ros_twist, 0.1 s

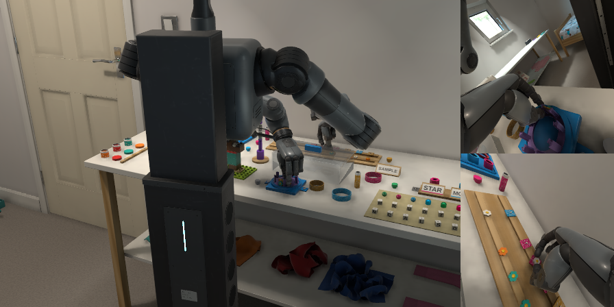R 619 -261 19, -2 -1 -100, 93 36 -2, 6, tips 16 29 108, 25 59 110, 6 45 63, -14 43 56. L 243 -193 39, -19 -11 -98, 77 60 -22, 0, tips 17 -36 124, 24 -55 125, 6 -45 63, -14 -43 56. Base. Camera -1179 -463 725, 88 29 -38, 30 -95 -3

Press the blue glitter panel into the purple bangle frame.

right_twist: {linear: {x: 0.000, y: 0.000, z: 0.000}, angular: {x: 0.00, y: 0.00, z: 0.00}}
right_gripper: {position: 0.015}
right_thumb: {thumb_x: 0.010, thumb_y: 0.018, thumb_z: 0.000}
right_index: {index_x: 0.001, index_y: 0.010, index_z: -0.001}
right_middle: {middle_x: 0.000, middle_y: -0.010, middle_z: 0.030}
right_ring: {ring_x: 0.000, ring_y: -0.020, ring_z: 0.020}
left_twist: {linear: {x: 0.000, y: 0.000, z: 0.000}, angular: {x: 0.00, y: 0.00, z: 0.00}}
left_gripper: {position: 0.000}
left_thumb: {thumb_x: 0.000, thumb_y: 0.000, thumb_z: 0.000}
left_index: {index_x: 0.000, index_y: 0.000, index_z: 0.000}
left_middle: {middle_x: 0.000, middle_y: 0.000, middle_z: 0.000}
left_ring: {ring_x: 0.000, ring_y: 0.000, ring_z: 0.000}
cmd_vel: {linear: {x: 0.000, y: 0.000}, angular: {z: 0.00}}
